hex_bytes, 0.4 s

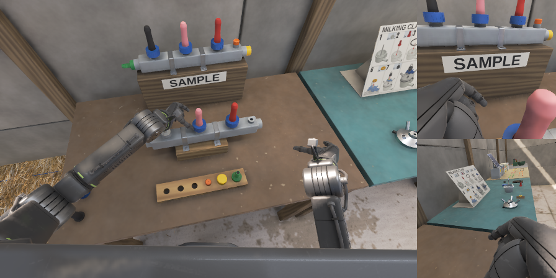R 317 525 306, -15 67 73, 98 0 19, 60, tips 13 -11 103, 13 88 104, 5 37 62, -9 33 55, -18 32 51. L -68 560 444, 65 74 18, 28 -1 -96, 48, tips 9 5 103, 13 -75 105, 6 -36 59, -9 -34 52, -18 -33 47. Base. Head 1 58. Camera 711, 0 85 53, 100 0 0

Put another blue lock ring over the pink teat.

8047FC80680080080041D80080080080080080080080080080080080080080080081A6C58238008008008768307B880D80080080080080080080180282280380780F7FF803800800800
